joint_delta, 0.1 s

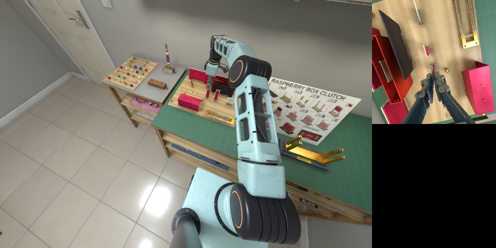R joints -19 68 17 41 -16 72 -60, 658 285 120, 0 0 -100, -100 -1 0, 5. Torso joints 399. Base. Camera -17 163 720, 47 21 -85, 40 -91 0

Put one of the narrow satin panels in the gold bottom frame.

R499479502486503533497495 B500500500
